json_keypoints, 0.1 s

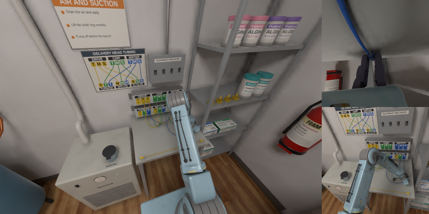R 567 -297 20, 20 -49 -85, 93 37 0, 13. Camera 24 159 736, 77 -23 -59, -29 -96 0
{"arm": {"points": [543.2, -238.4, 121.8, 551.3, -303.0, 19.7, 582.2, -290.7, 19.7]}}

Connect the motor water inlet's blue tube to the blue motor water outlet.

{"arm": {"points": [544.5, -229.9, 161.4, 560.3, -290.0, 58.2, 578.5, -281.7, 58.1]}}
